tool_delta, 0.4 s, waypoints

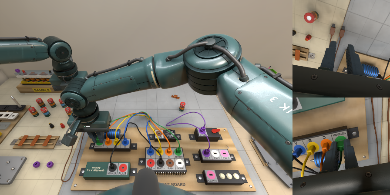R -166 441 266, 0 100 1, -100 0 0, 12. L -257 388 397, 0 100 0, 100 0 8, 21. Base. Head 0 43. Camera 1298, 0 68 73, 100 0 0

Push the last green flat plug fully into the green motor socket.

R500499508500500500488 L501499501499500499500 B500500500
